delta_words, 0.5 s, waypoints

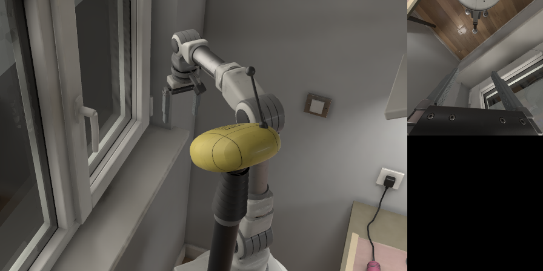R 15 1036 1216, -1 100 1, -89 -1 -45, 80. Camera 2377, 5 67 74, 100 -8 0

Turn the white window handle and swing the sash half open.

R left 75 up 75 near 108 tipaway 13 ccw 27 tipleft 19
